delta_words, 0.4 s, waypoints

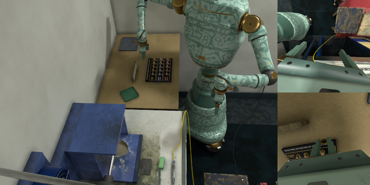R -86 1292 1617, -1 100 1, 8 0 100, 22. L 348 1219 1022, 1 100 0, -31 0 -95, 110. Base. Camera 1358, -7 72 69, 100 10 0

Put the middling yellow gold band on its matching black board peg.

R right 50 down 1 near 53 ccw 28 close 22 L right 0 B500500500
